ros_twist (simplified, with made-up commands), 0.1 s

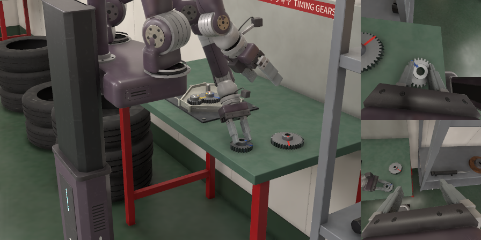R 276 -347 336, 67 -12 -73, 3 -98 18, 94. L 379 -129 35, -9 -63 -77, -99 12 1, 37. Base. Camera -604 -1395 797, 46 79 -40, 86 -51 -1

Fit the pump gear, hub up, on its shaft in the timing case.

right_twist: {linear: {x: 0.000, y: 0.000, z: 0.000}, angular: {x: 0.00, y: 0.00, z: 0.00}}
right_gripper: {position: 0.094}
left_twist: {linear: {x: 0.004, y: 0.005, z: 0.128}, angular: {x: 0.00, y: 0.00, z: 0.08}}
left_gripper: {position: 0.026}
cmd_vel: {linear: {x: 0.000, y: 0.000}, angular: {z: 0.00}}
